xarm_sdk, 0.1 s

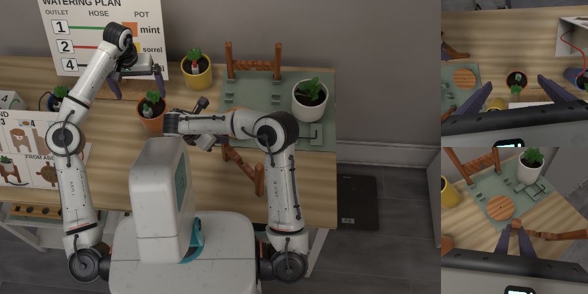R 473 -70 160, 34 -41 -85, -78 -63 0, 21. L 583 176 252, 0 0 -100, 0 100 0, 128. Base. Camera -232 -167 1354, 49 7 -87, 1 -100 -8
right.set_servo_cartesian([472.8, -70.0, 160.3, -179.8, -32.2, -51.2])
right.set_gripper_position(141)
left.set_servo_cartesian([583.1, 176.0, 252.3, -180.0, 0.0, -179.9])
left.set_gripper_position(850)
base.move(0.0, 0.0, 0.0)

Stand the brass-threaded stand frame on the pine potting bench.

right.set_servo_cartesian([472.4, -70.1, 159.2, -179.9, -32.7, -51.1])
right.set_gripper_position(321)
left.set_servo_cartesian([583.0, 176.1, 252.3, -180.0, 0.0, -179.9])
